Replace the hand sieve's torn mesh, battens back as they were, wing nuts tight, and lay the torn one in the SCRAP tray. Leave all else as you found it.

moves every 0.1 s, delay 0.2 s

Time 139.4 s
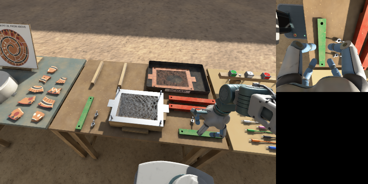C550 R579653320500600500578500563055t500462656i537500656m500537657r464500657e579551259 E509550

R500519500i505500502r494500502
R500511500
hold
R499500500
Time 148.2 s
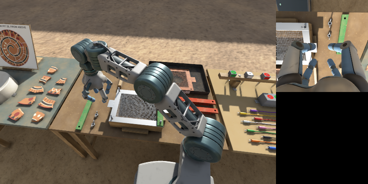C550 R442633356501600500437501578060t500461658i539500657m500540657r461500658e500571320 E509550

R458525493
R476531497
R491529499
R500518500
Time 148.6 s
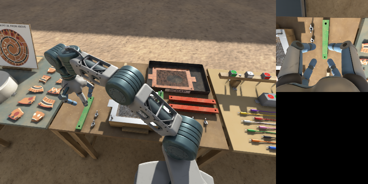C550 R421640353501600500437501578060t500461658i539500657m500540657r461500658e484577319 E509550

R501507500
hold
R500500500
R500499500500501500500
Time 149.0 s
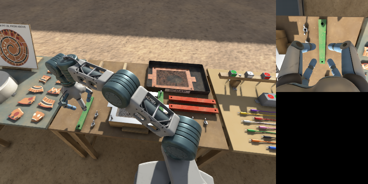C550 R420647353500600500437500578060t500461658i539500657m500540657r461500658e484578320 E509550

hold
R500500500
hold
hold
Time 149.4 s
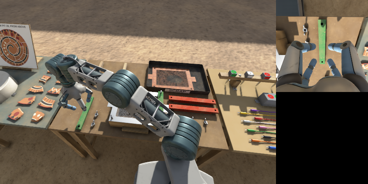C550 R420647353500600500438500578060t500461658i539500657m500540657r461500658e484578320 E509550

hold
R500516500500499500500t500503499i497500499m500497499r504500499
R500532500t500506499i492500498m500492498r509500498
R500535500t500502499i497500499m500497499r503500499
R501527500t500499501i501500501m500501501r498500501
R501522499t500497501r496500501
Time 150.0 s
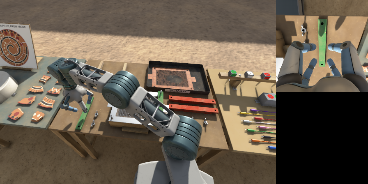C550 R420653353500600500437500577055t500463657i537500657m500537657r464500657e484580320 E509550

R500519500
R500512500
hold
hold
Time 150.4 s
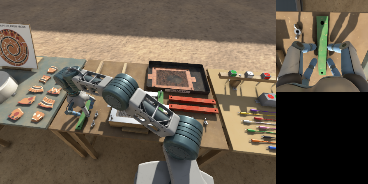C550 R420664353500600500437500577057t500462658i537500658m500538657r463500657e483584321 E509550

Rt500505500i495500500m500495500r505500500
hold
Rt500506500i495500500m500495500
Rt500506500i495500500m500495500r505500500
